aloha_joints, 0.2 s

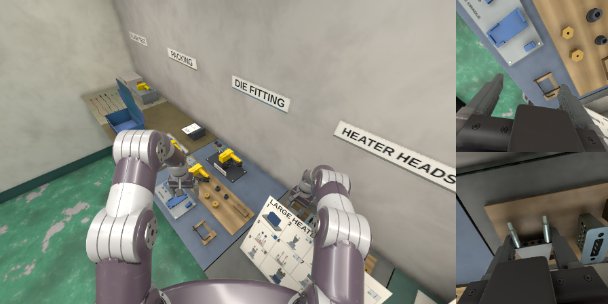R joints 19 69 22 49 5 47 23, 516 -327 30, -11 11 -99, -72 -69 0, 60. L joints 1 43 11 92 0 34 -1, 500 196 177, 0 0 -100, 0 -100 0, 94. Torso joints 802. Base. Camera 27 0 883, 73 1 -69, 1 -100 0
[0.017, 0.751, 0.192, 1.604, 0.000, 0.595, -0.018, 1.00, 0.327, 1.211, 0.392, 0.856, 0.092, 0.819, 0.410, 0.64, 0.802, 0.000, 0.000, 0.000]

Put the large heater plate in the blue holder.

[0.018, 0.749, 0.193, 1.605, 0.000, 0.594, -0.018, 1.00, 0.326, 1.164, 0.404, 0.890, 0.090, 0.822, 0.412, 0.53, 0.802, 0.000, 0.000, 0.000]
